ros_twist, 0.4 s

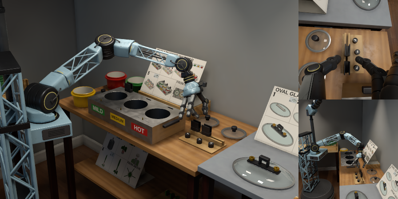R 845 -257 149, 11 -51 -85, -96 -29 5, 42, tips 0 -33 175, 30 125 157, 0 32 178, -30 125 157. Base. Camera -287 -1910 1066, 41 82 -39, 90 -44 0

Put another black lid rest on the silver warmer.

twist: {linear: {x: 0.013, y: -0.037, z: -0.034}, angular: {x: 0.00, y: 0.00, z: 0.00}}
gripper: {position: 0.042}
thumb: {thumb_x: 0.000, thumb_y: 0.000, thumb_z: 0.000}
index: {index_x: 0.000, index_y: 0.000, index_z: 0.000}
middle: {middle_x: 0.000, middle_y: 0.000, middle_z: 0.000}
ring: {ring_x: 0.000, ring_y: 0.000, ring_z: 0.000}
cmd_vel: {linear: {x: 0.000, y: 0.000}, angular: {z: 0.000}}
